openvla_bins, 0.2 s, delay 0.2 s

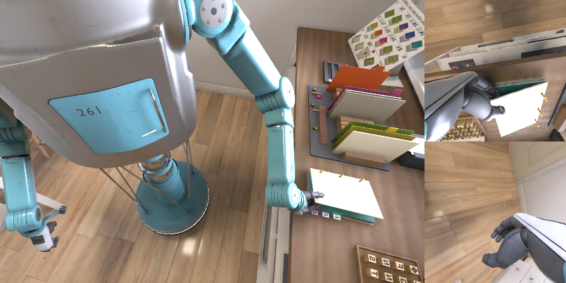R -625 359 776, -36 12 92, 6 99 -10, 40, tips 15 19 125, 21 74 125, 4 75 126. L 354 190 657, 95 -11 30, 11 -76 -64, 14, tips 15 -33 125, 21 -62 126, 4 -63 125. Base. Camera 1464, 0 -55 -84

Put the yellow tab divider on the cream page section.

128 128 128 128 128 128 108 128 128 128 128 128 128 128 128 128 125 129 127 128 128 128 37 128 128 128 128 128 128 128 128 128 128 128 128
